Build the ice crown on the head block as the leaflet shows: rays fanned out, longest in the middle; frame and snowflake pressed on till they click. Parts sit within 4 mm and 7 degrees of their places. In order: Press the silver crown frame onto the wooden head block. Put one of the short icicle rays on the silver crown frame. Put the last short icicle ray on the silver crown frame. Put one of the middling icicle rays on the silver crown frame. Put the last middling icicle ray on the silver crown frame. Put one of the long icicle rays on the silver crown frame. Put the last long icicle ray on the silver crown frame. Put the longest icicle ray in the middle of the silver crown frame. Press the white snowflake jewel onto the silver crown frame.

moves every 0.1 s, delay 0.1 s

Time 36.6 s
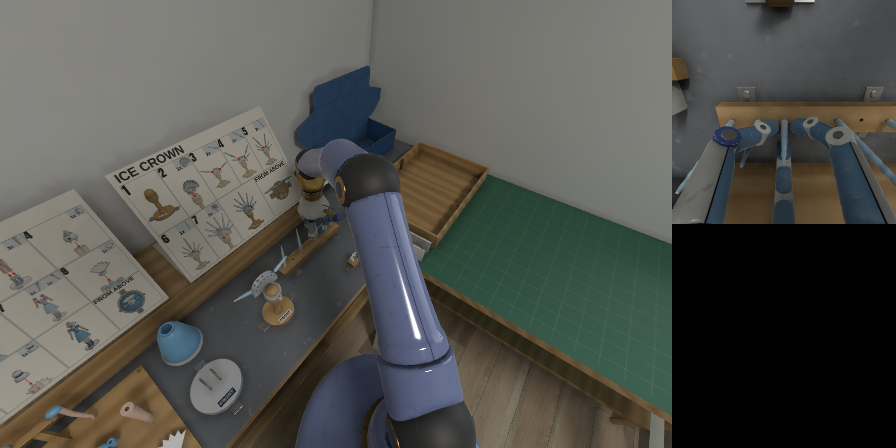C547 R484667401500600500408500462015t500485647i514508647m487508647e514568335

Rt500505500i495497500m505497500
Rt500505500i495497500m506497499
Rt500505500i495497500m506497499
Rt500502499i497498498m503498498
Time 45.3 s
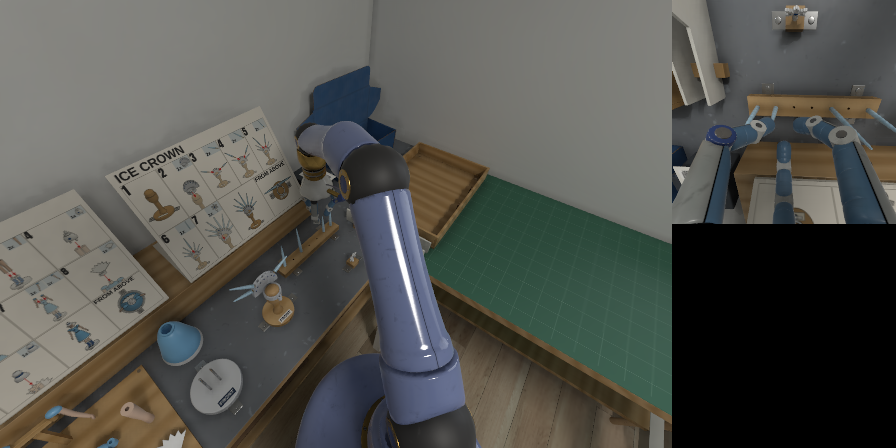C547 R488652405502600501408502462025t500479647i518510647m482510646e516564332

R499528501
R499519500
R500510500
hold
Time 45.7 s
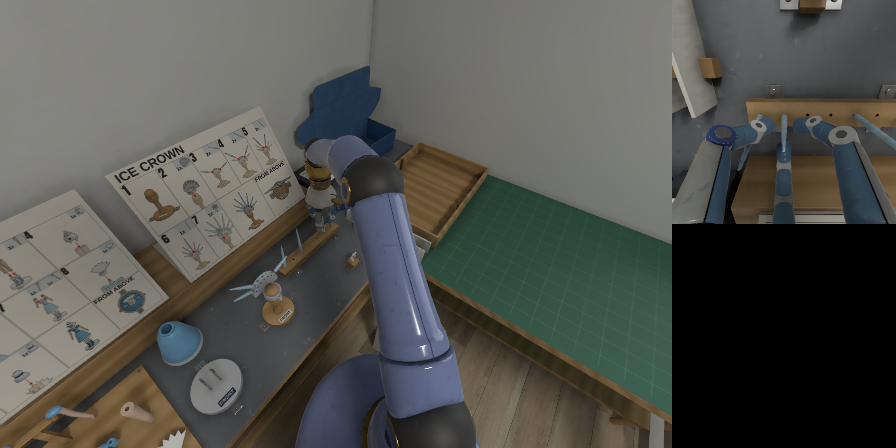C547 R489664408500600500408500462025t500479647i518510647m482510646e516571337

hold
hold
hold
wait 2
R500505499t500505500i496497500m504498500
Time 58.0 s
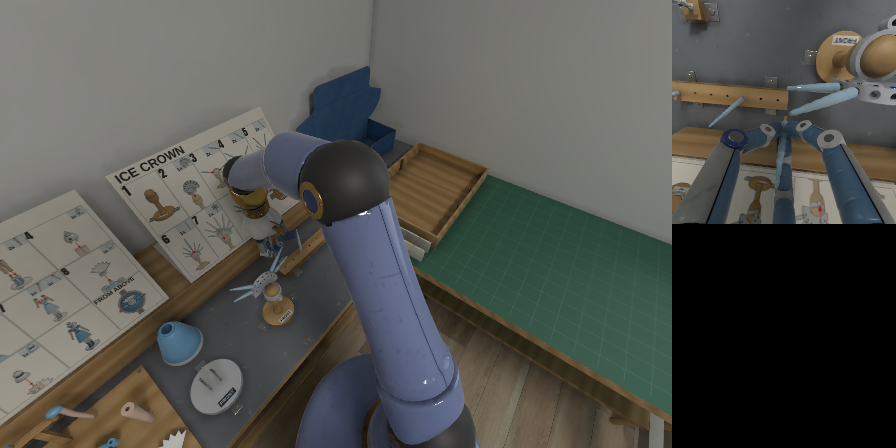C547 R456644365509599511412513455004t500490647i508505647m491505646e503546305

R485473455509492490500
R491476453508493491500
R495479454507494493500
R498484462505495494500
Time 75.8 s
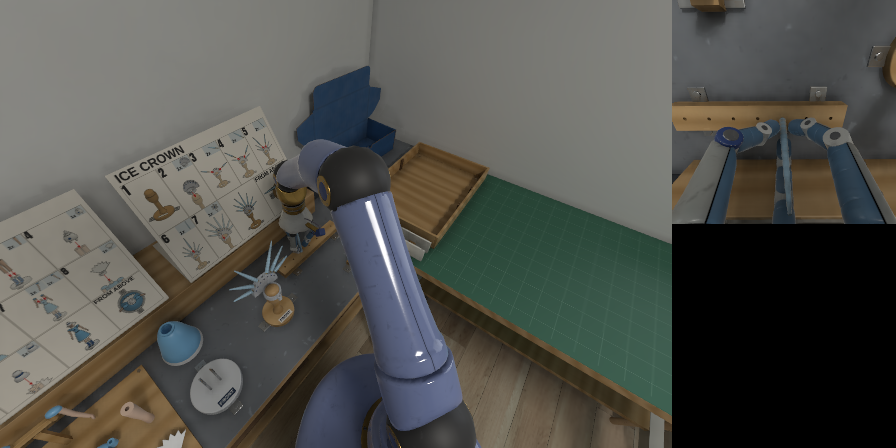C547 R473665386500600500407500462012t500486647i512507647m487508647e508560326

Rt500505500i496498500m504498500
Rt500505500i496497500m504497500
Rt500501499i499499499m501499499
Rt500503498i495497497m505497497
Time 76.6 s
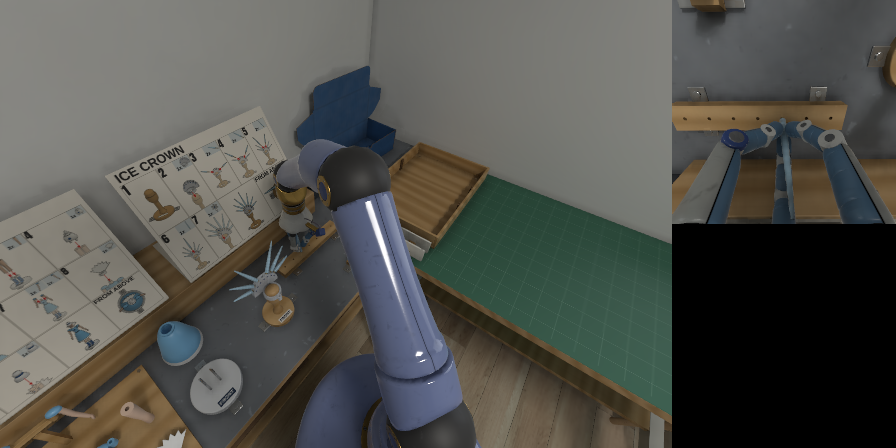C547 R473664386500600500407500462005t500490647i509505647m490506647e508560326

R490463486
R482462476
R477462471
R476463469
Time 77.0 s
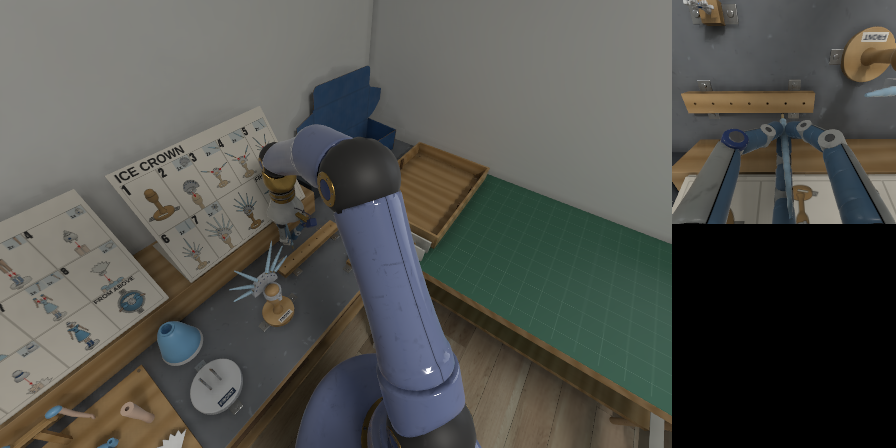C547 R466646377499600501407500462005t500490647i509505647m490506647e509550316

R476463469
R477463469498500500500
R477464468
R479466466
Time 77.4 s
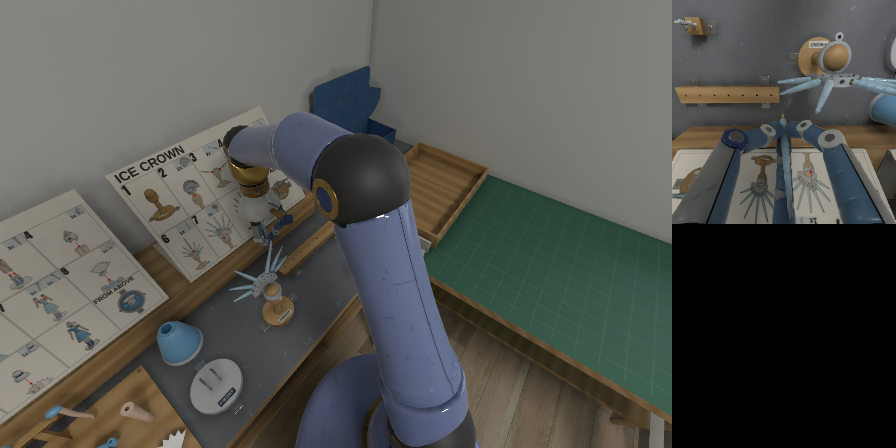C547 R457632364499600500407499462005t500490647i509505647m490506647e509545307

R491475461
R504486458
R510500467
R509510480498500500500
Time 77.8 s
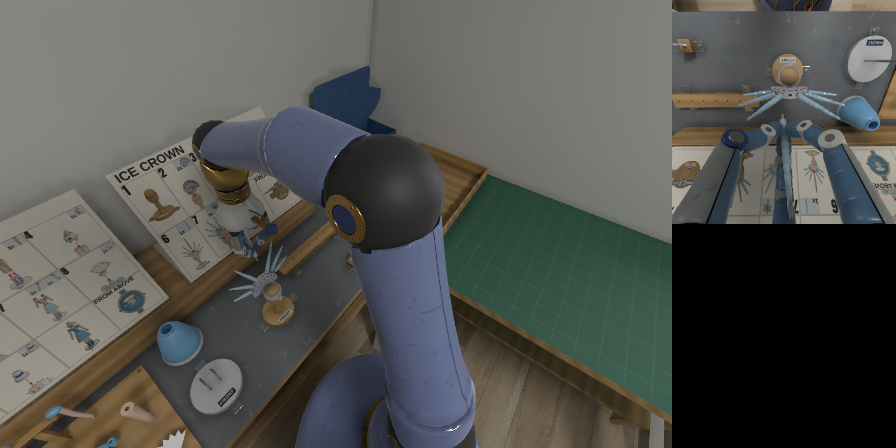C547 R456623346499600500407499462005t500490647i509505647m490506647e514537294

R504514491
R501513497
R501507500
R500502501
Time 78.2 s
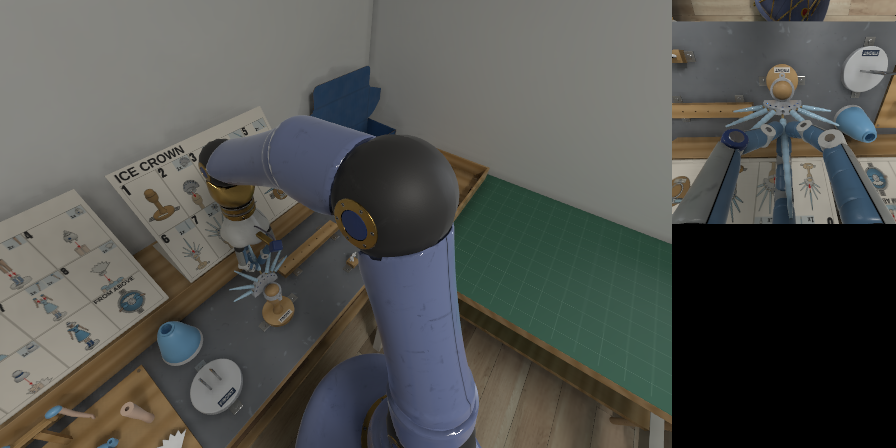C547 R457628343499600498407499462005t500490647i509505647m490506647e514537293

R500501500
hold
hold
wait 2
R502502500500501503500
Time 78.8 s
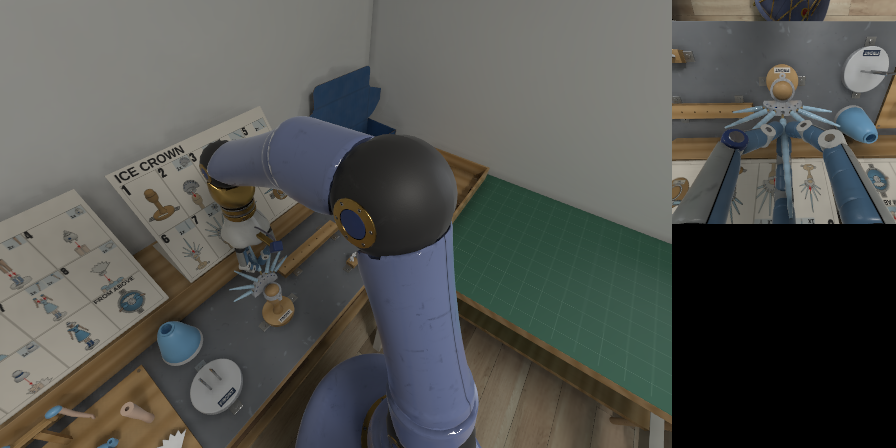C547 R457629343499600498407498462005t500490647i509505647m490506647e514537294

R503504500500501505500
R502503500500500504500
R501502500
R500503500
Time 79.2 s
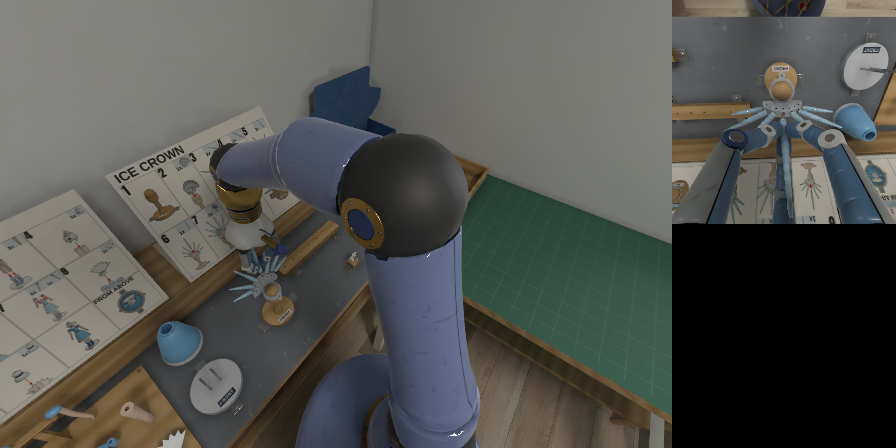C547 R458630343494600498407494463005t500490647i509505647m490506647e515537293

R500504500
R500504500
R500503500
hold
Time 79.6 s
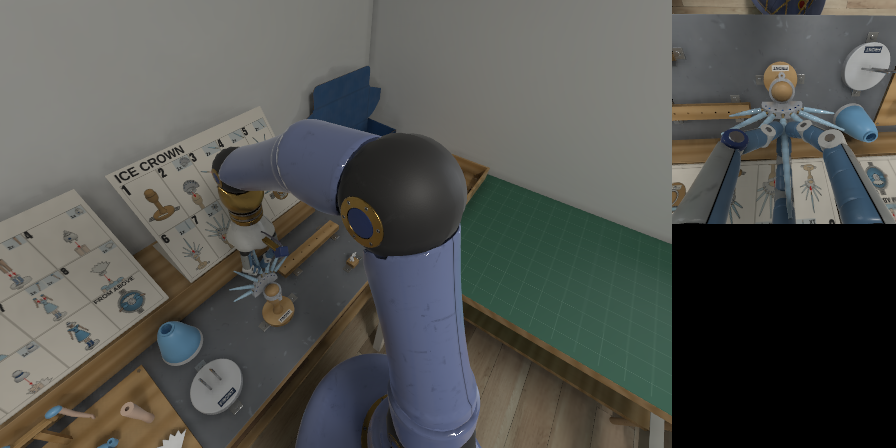C547 R458632344494600498407494463005t500490647i509505647m490506647e515537293

hold
hold
R499501501499500498500
R497503502497500495500
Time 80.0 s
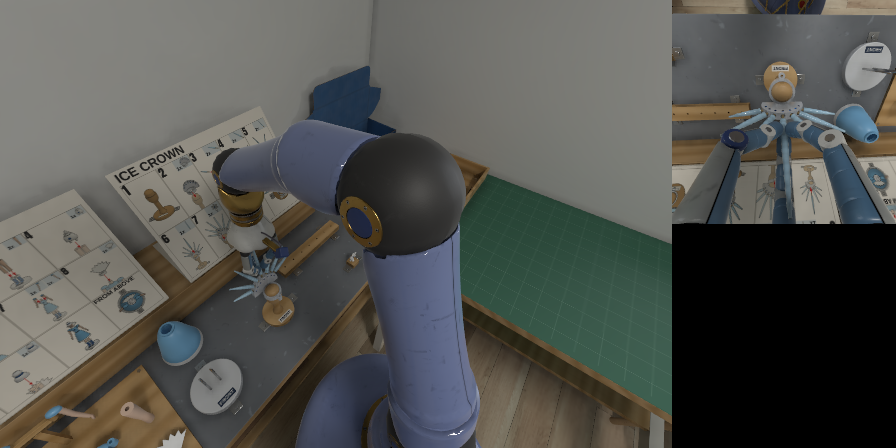C547 R458632344495600497407495463005t500490647i509505647m490506647e514537294

R498505501
R499505500
R500504499
R500504500
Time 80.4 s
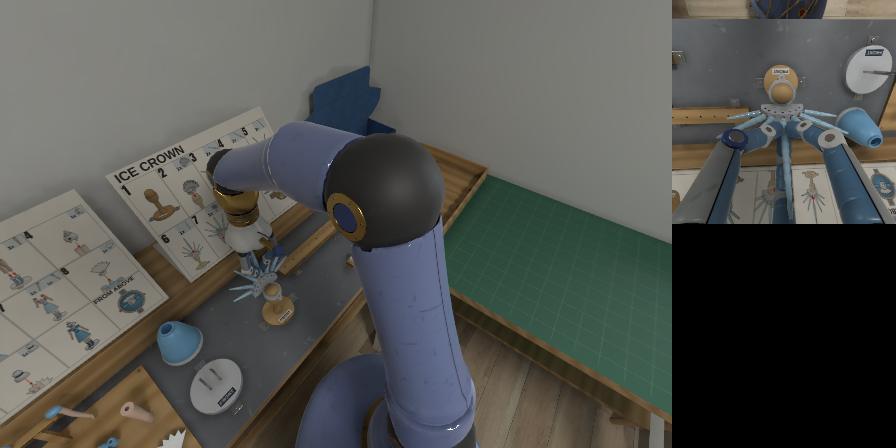C547 R457634344498600495407497463004t500490647i509505647m490506646e512538296

hold
Ri497498499m502498499
Rt500501500i499499500m501499500
Rt500499500i501500500m499500500
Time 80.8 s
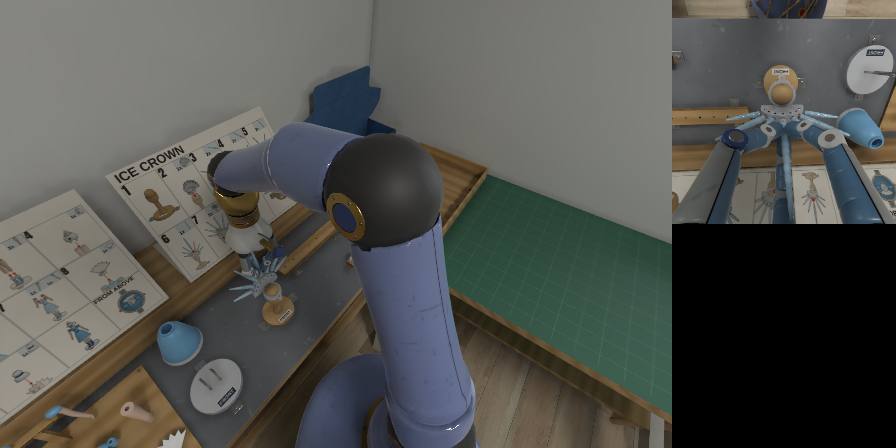C547 R457634344499600495407497463005t500490647i509505647m490506646e512539296

Rt500499500i501501500m499501500
Rt500498500i501501500m498501500
Rt500497500i502502500m497502500
Rt500497500i503502500
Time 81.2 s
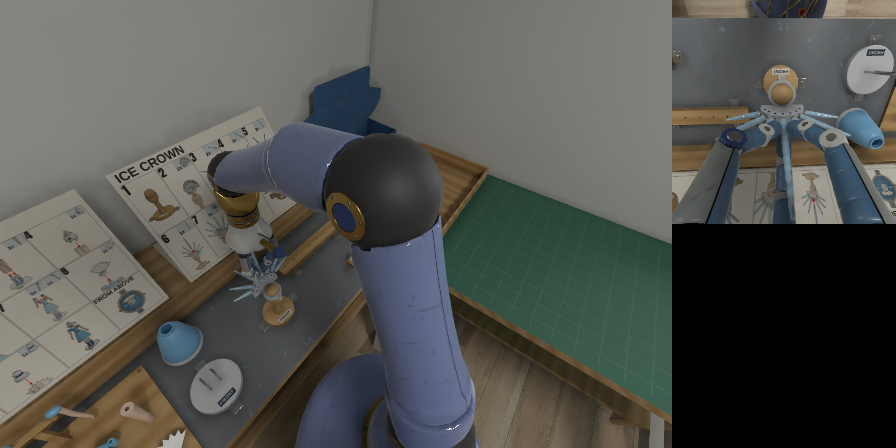C547 R457635344498600495407497463009t500488647i511506647m488507647e512539296

Rt500497500m499501500
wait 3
Rm499500500
hold
hold
R500486501t500495499i504502499m496503500
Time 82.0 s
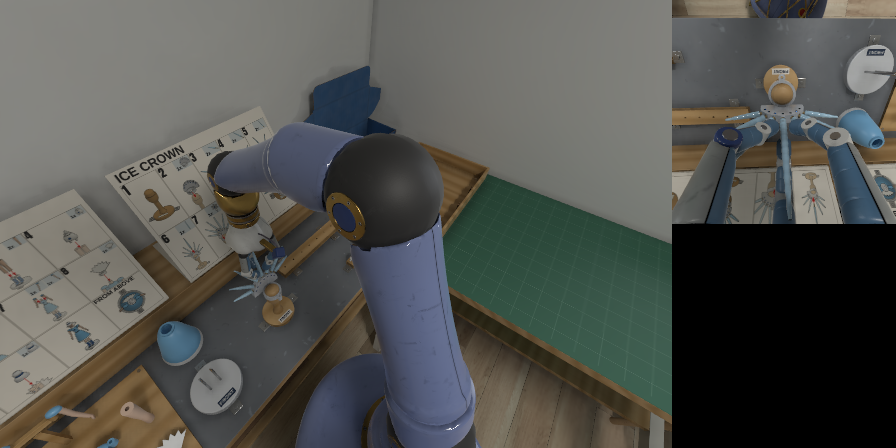C547 R457635344498600495407497463015t500485647i513508647m487508646e512539296

R502471503t500493499i506504499m494504500
R509462507500503500500t500494500i506503500
R517462513500508499500
R527479521500513499500
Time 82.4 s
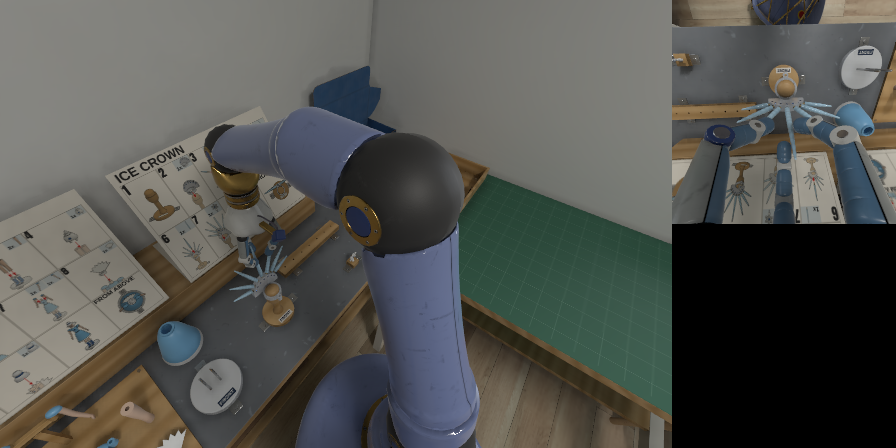C547 R460622346498600496406497466027t500478646i519511646m481511646e515537294

R536498527500517499500t500499500
R540509529500518499500
R540514528501519499500
R538519525501519499500
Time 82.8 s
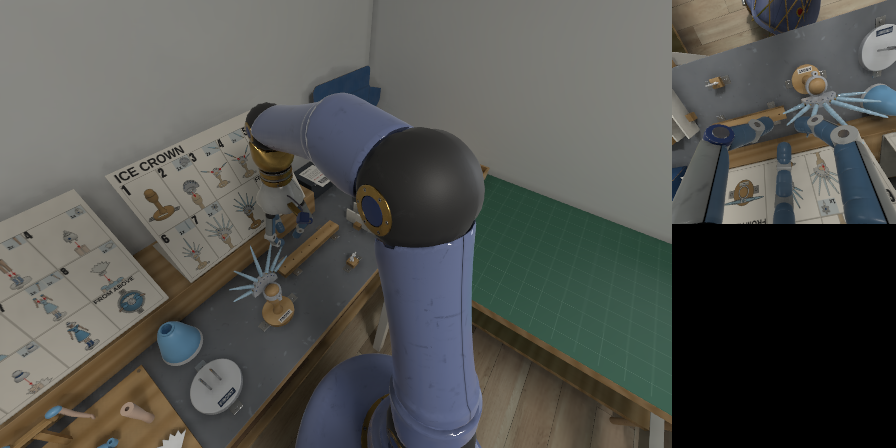C547 R475621358498600496400498491029t500477647i519511647m481511647e519536295

R536523523501518499500
R534528521501518499500
R533533519501519499500
R531537517502519499500e497507516
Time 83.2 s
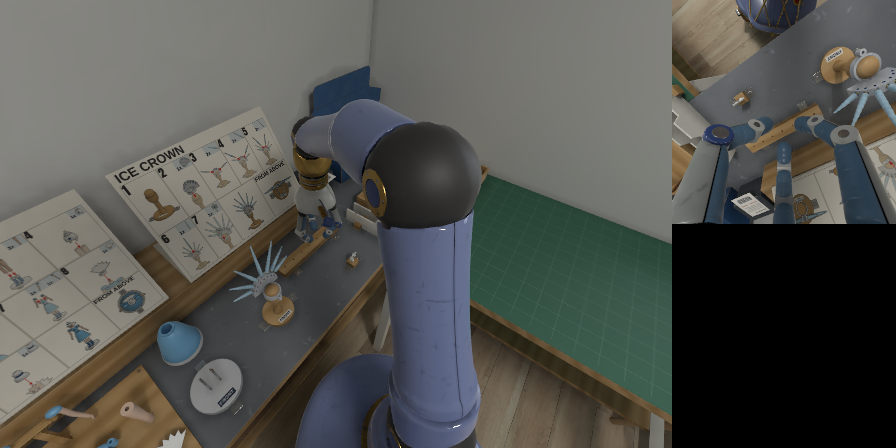C547 R490632369498600497402499520029t500477646i519511647m481511647e521538300

R529540515502518499500
R528542514501518498500
R529543514501518498500
R526540514501517499500
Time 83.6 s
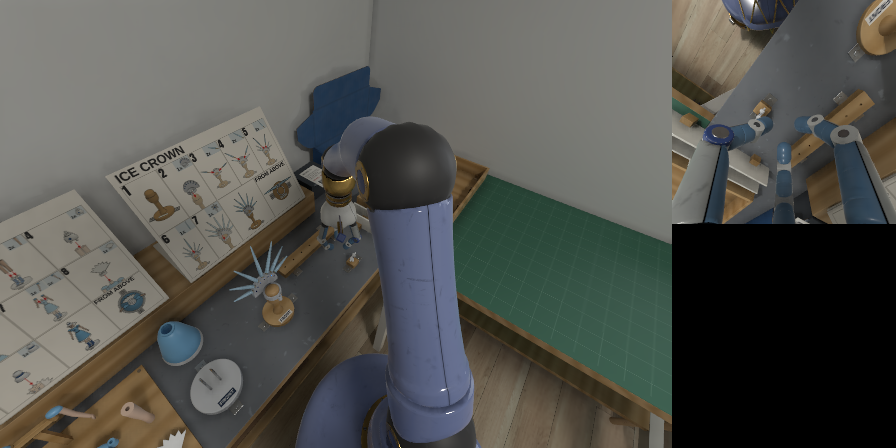C547 R505653377500600499413501549029t500477646i520511647m481511647e519545312

R522534512502515500500
R513526507502509500500
R505518502
R500509500
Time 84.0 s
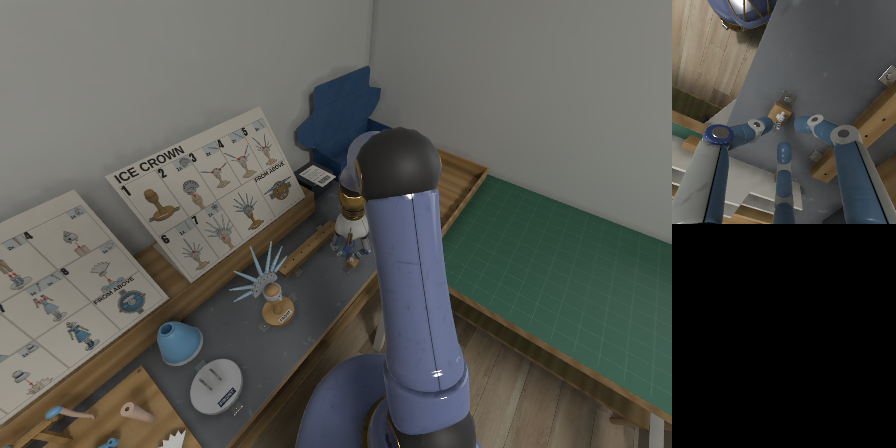C547 R511665380500600500421500562029t500477646i520511647m481511647e520549318

R500503499500500500500
R500500499
hold
hold
hold
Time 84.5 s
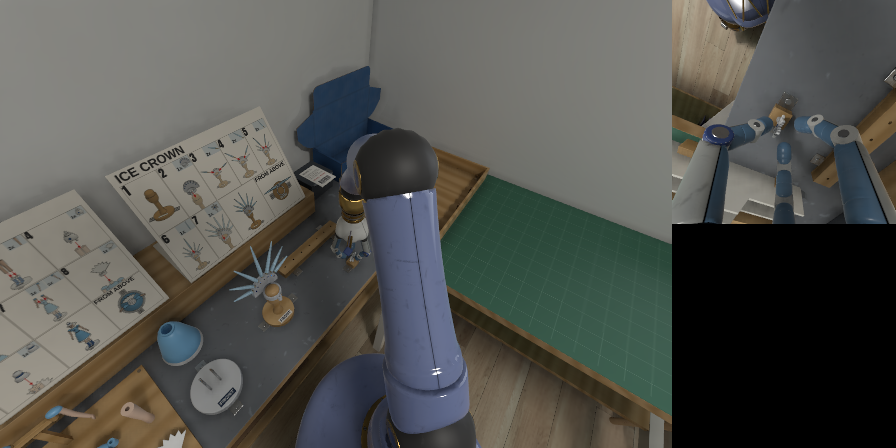C547 R511666380500600500421500562029t500477646i520511647m481511647e519550320

R500500500
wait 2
R502505501t500503500i497499500m502498500
R504510501t500505500i496498500m504497500
R503510501
R502508500t500503499i495497498m505498498
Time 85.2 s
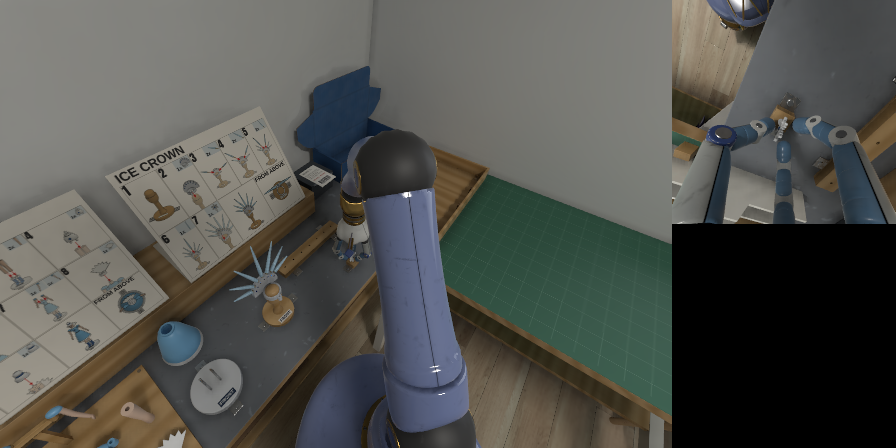C547 R512669380500600500421500562023t500481647i517510647m483510647e520551321

R501505499t500501500i499499500m501500500
hold
Rm499500501
Rt500502500i498499500m501499500
Rt500505500i495498500m504497500
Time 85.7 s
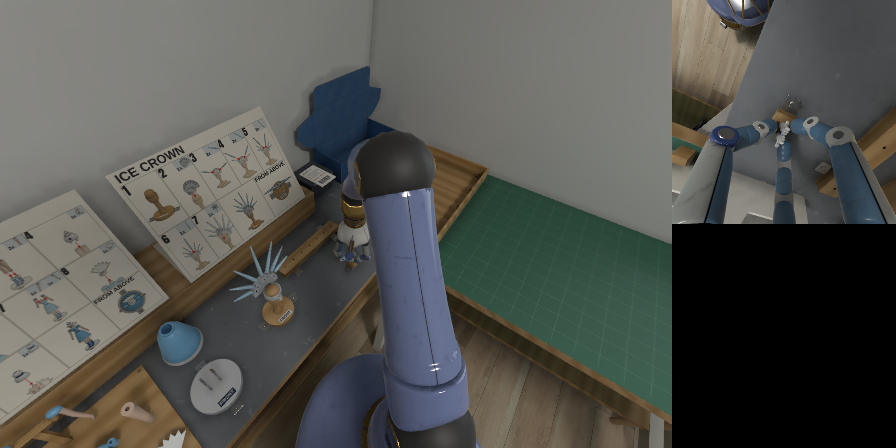C547 R513671380500600500421500562019t500483646i515509647m485509647e520552322

Ri495497500
Rt500505500i495497500m504498500
Rt500505500i495497500m505498500
Rt500505500i495497500m504498500
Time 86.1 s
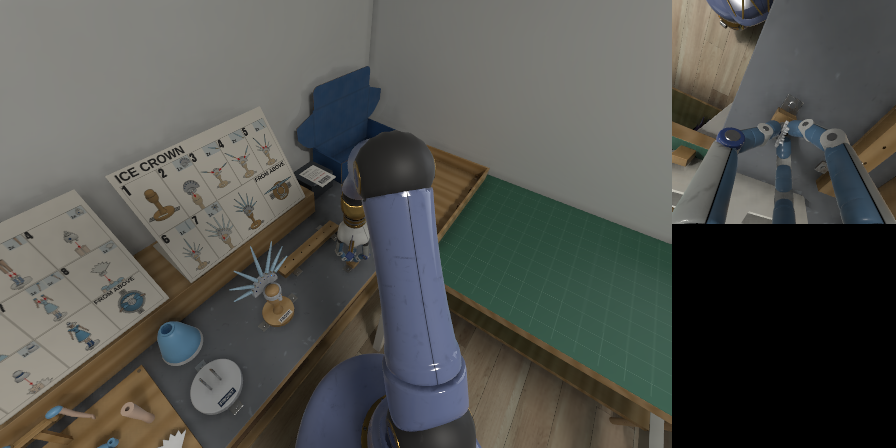C547 R513671380500600500421500562008t500488647i510506647m489507647e520552322

Rt500499500i499499500m505497500
Rm505496499
Ri501500499m506496499
Rt500506498i494496497m503497497
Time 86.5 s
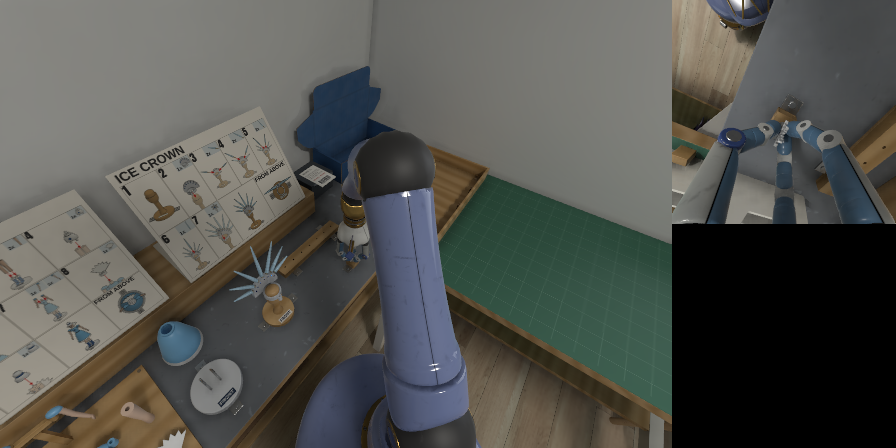C547 R513671380500600500421500561005t500487647i509505647m493505647e520552322

Rt500508497i492495496m504497496
Rt500508497
hold
hold
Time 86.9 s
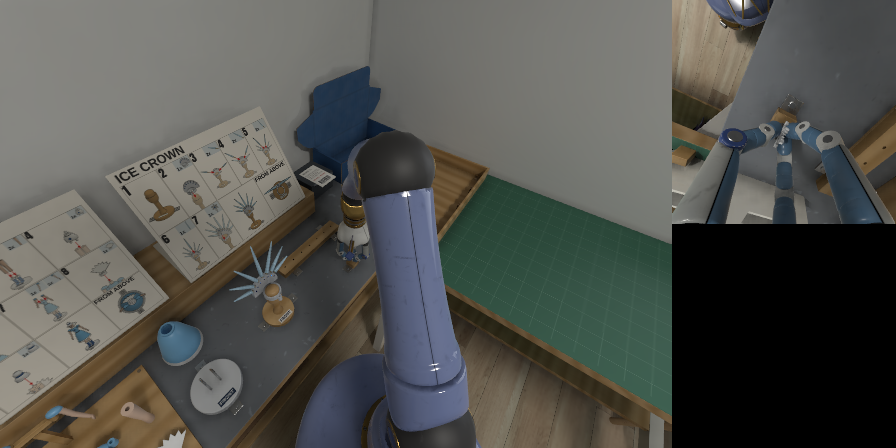C547 R513671380500600500421500561002t500489647i506505647m493505646e520552322

R500494500
R500488500
R500487500
R500489500
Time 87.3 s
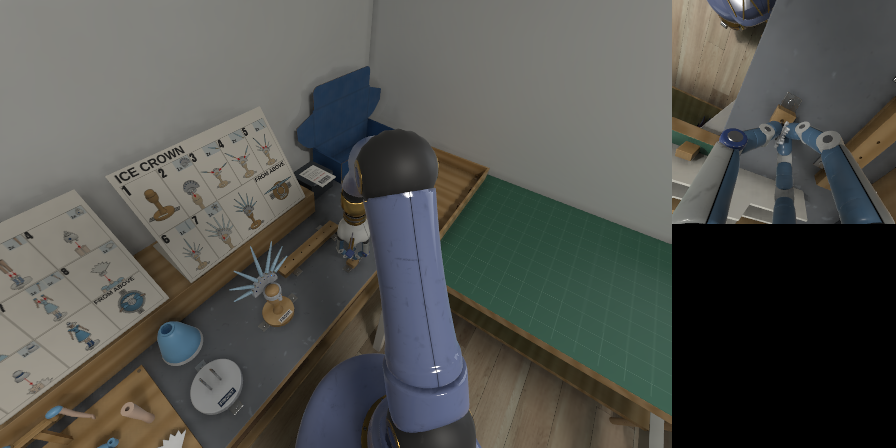C547 R513668380500600500421500562002t500489647i506505647m493505646e520551321

hold
R500498500
hold
hold
hold
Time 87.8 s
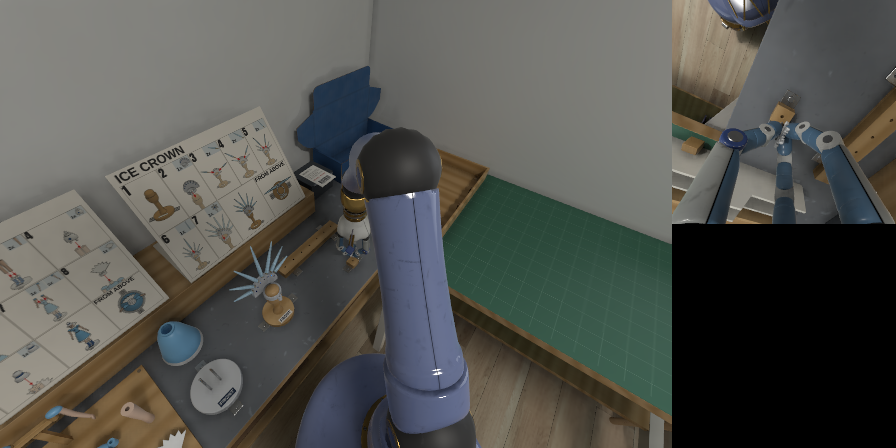C547 R512665380500600500421500561002t500489647i506505647m493505646e520550319

R492494493
R483487484
R474483475501501502500
R467482469
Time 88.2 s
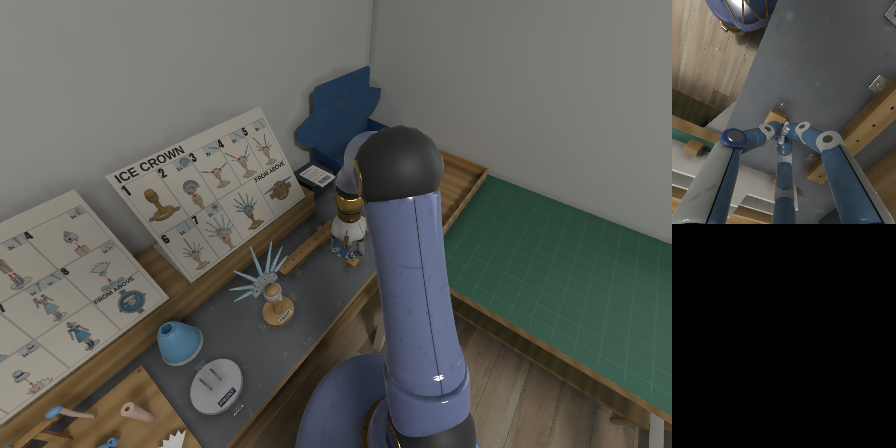C547 R508662376499600500421499562002t500489647i506505647m493505646e519547316

R464482466500500502500
R463482465500500503500
R464481464500501503500
R465481463500501503500
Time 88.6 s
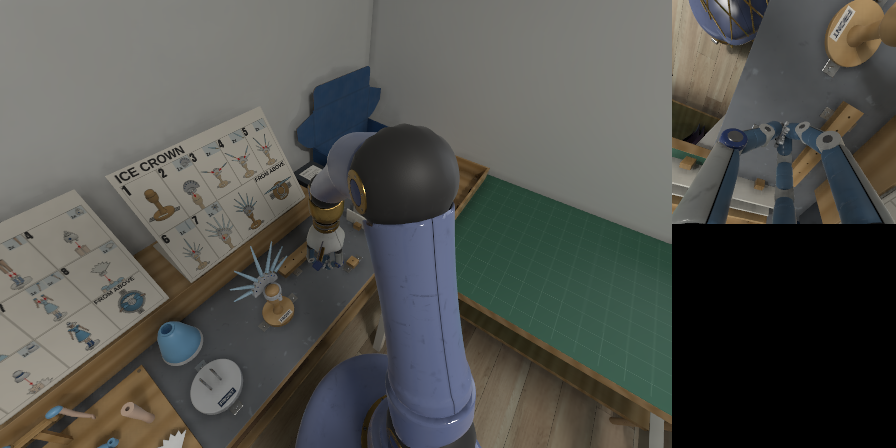C547 R492654360495600502422495562002t500489647i506505647m493505646e518540303

R466482464500500503500
R466482464500500503500
R467481464500501503500
R469482465
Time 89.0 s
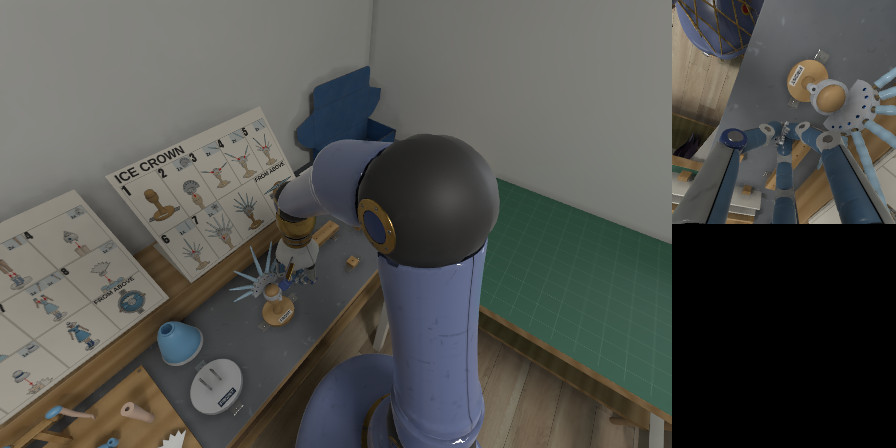C547 R475644341491600503423491563002t500489647i506505647m493505646e520534287

R476488473499500502500
R482494482
R491502494
R498507503500500501500
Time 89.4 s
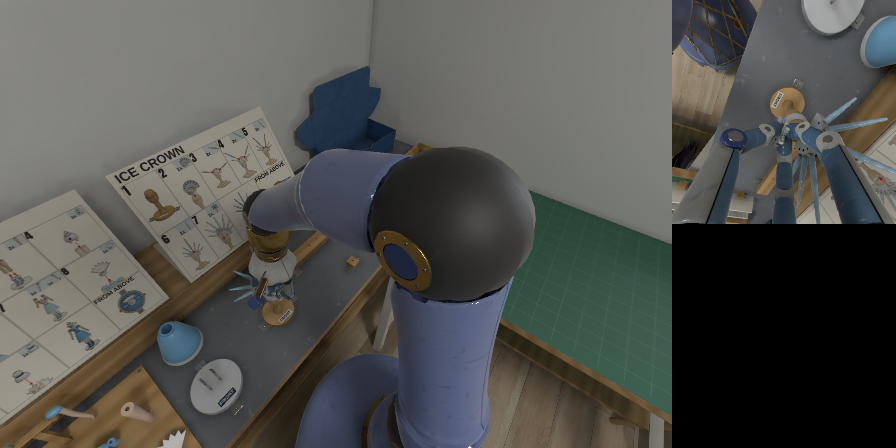C547 R467642333489599503423490563002t500489647i506505647m493505646e520533283

R500506504
hold
R500500501
hold
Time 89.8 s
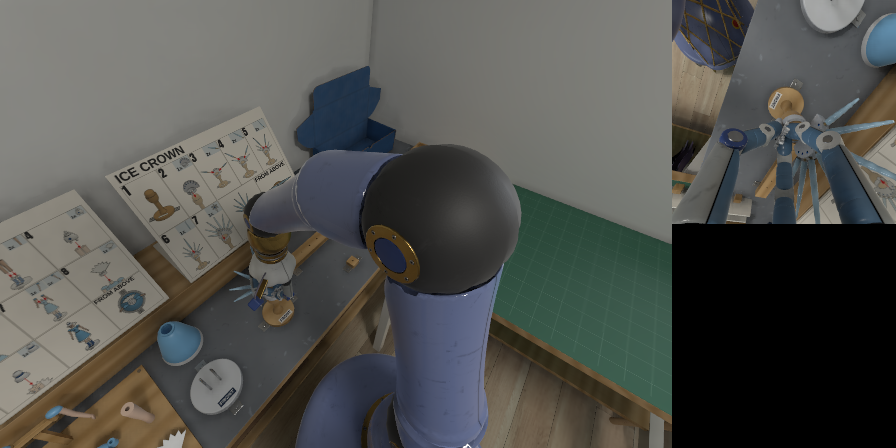C547 R467643334489599503423489563002t500489647i506505647m493505646e519533284

hold
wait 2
R502501501
R504501503
R503501503
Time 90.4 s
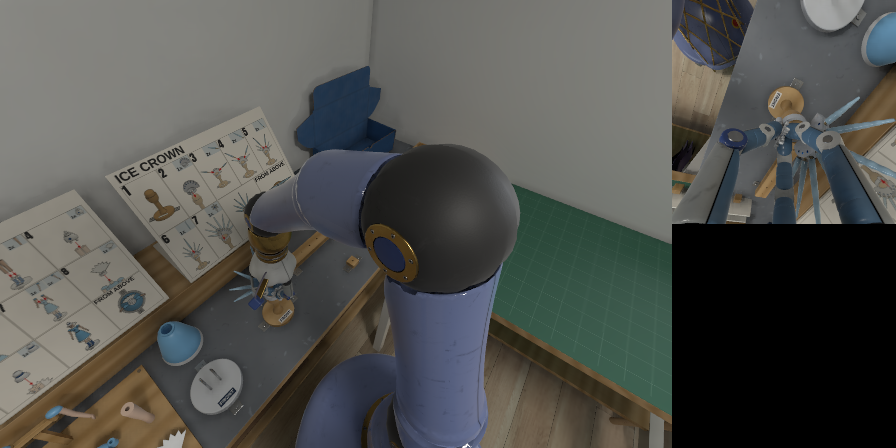C547 R468644334489599503423489563002t500489647i506505647m493505646e519533284

R501501501
R500502501
R500502501
R500502501
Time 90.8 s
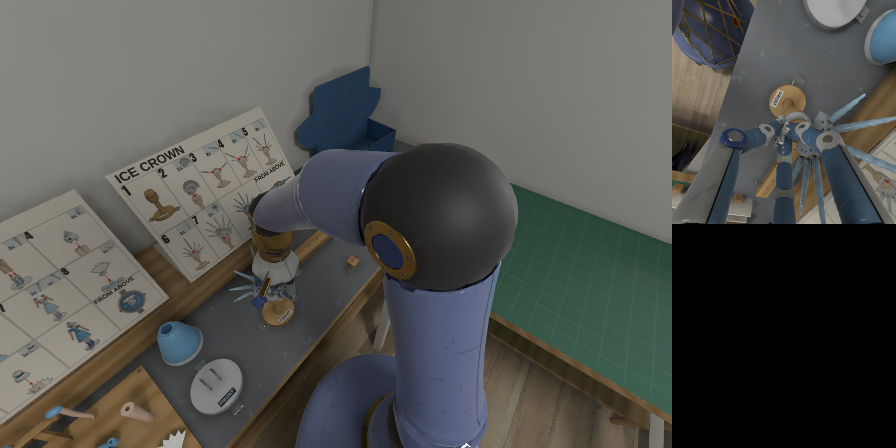C547 R468644335489599503423489563002t500489647i506505647m493505646e519534285

R500502501
R500502500
hold
R500501499
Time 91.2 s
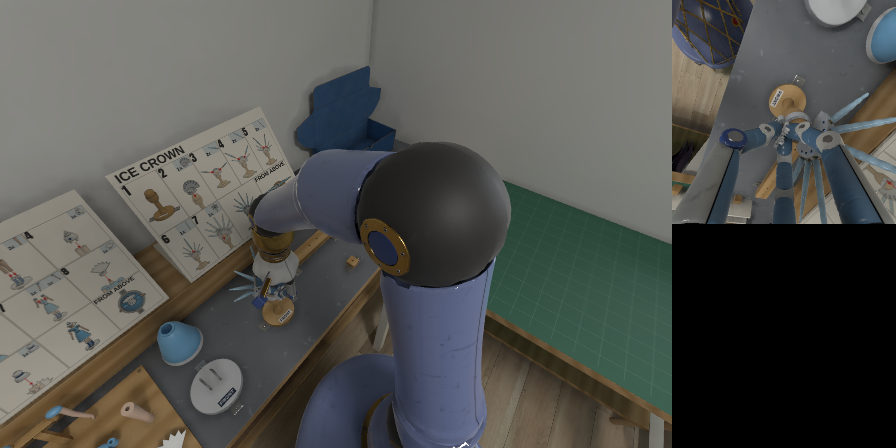C547 R468645335489599503423489563002t500489647i506505647m493505646e519534285

hold
R500500500
hold
hold
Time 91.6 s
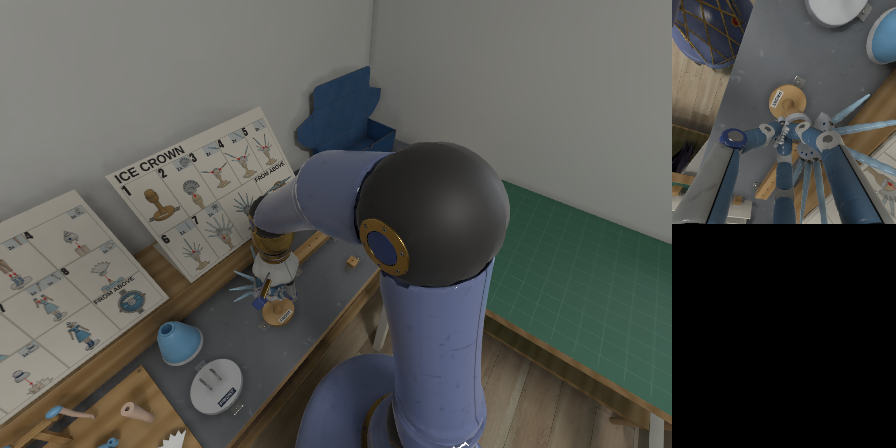C547 R468645335489599503423489563002t500489647i506505647m493505646e519534285

hold
R499502501t500508496i491493494m508494495
R498504502t500511495i488491492m511493493
R498504501
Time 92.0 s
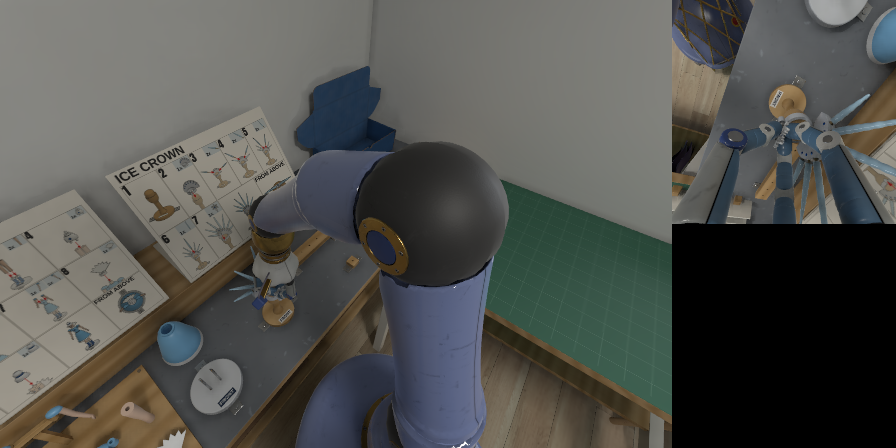C547 R468646336489599503423489563002t500489647i506505646m493505646e518534286

R499504500i490492494
R500504500
R500505500i489492493
hold
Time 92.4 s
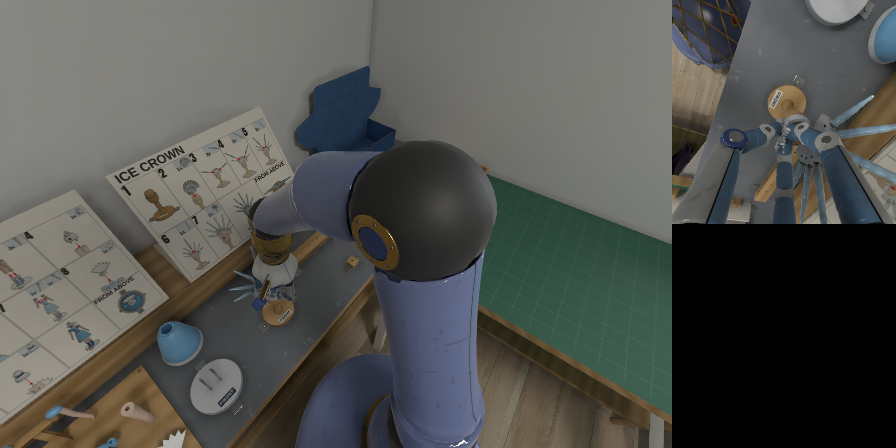C547 R468647336489599503423489563000t500489647i505504646m494504645e517534287

Rm510493494
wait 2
R500500500
R500497500
R500497500
